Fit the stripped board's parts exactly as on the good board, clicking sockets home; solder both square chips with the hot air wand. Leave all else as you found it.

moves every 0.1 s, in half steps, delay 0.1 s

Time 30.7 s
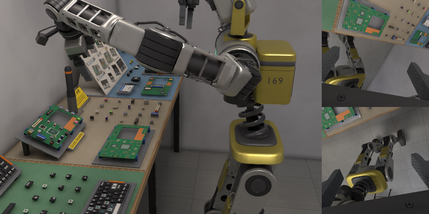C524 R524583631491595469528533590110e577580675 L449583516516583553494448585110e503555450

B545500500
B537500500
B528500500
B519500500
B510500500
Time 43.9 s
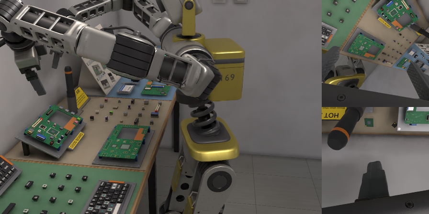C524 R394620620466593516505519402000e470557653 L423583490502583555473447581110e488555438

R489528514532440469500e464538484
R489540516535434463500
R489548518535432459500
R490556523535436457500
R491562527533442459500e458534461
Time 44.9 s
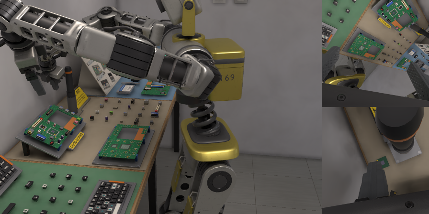C524 R389649631500587550593519467000e450575636 L423583490502583555473447581110e488555438

R499578528517486481500e481562468
R498574524514492488500e485552467
R498568522511494494500e492552476
R499554516507496495500e498548486
R500538512
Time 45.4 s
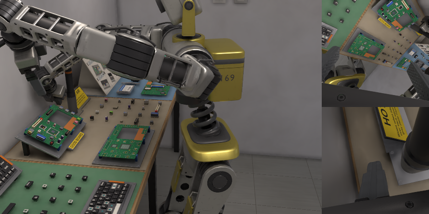C524 R389668638506579561597509478000e446591628 L423583490502583555473447581110e488555438

R499522506502500500500
R499510504
hold
hold
hold
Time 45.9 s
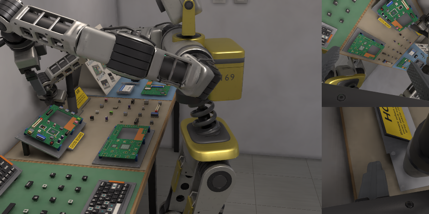C524 R389672639506578562597509479000e445596626 L423583490502583555473447581110e488555438

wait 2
R500508500
R500518500
R500520500
R500514498
R500510498
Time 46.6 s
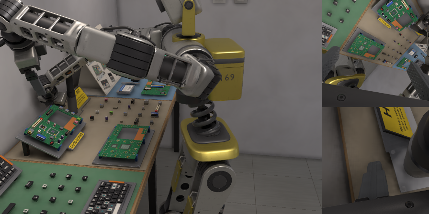C524 R389676639506578562597509479000e445598625 L423583490502583555473447581110e488555438

R500508500
R500504498496500499500
R499502494492498499500
R498500488484498499500
R497502479476498500500
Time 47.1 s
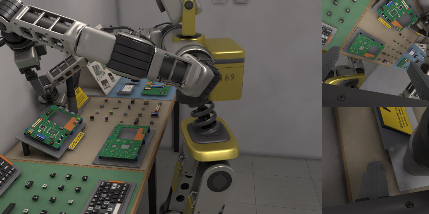C524 R389677639506581559597508479000e446598625 L423583490502583555473447581110e488555438

R496504473469496501500
R496504473467496501500
R496502473470496499500
R498502475472496497500
R499502484480496499500
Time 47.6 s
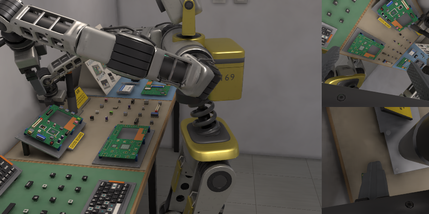C524 R388678632505593535598502481000e448596632 L423583490502583555473447581110e488555438

R499502492490498500500
R501496496496500499500
R501488496498500500510
R497482491494500501500
R497482483488502502530
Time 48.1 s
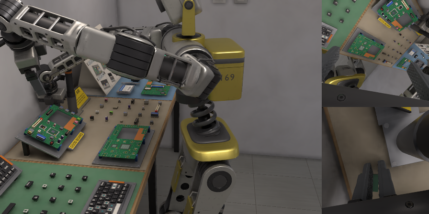C524 R388676629505596528598500482010e449596634 L423583490502583555473447581110e488555438

R498484477483502503500
R498488475483502503512
R497494479486502502500
R498500488492500501500
R499502494496500499500
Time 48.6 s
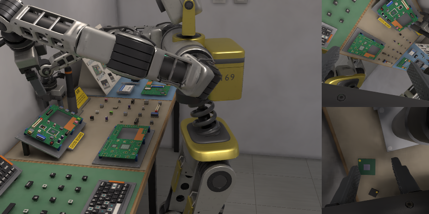C524 R387673624503599514598500481051e450594637 L423583490502583555473447581110e488555438

hold
R500500500
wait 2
R500502500500500500529
R502502500500502502500
R502506500500506502500
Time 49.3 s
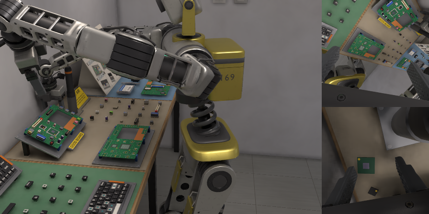C524 R387673623503599513598500481078e450594637 L423583490502583555473447581110e488555438

R502508502500510500500
R502514500498510500500
R502516500498508500500
R502516500500506500500
R500514500
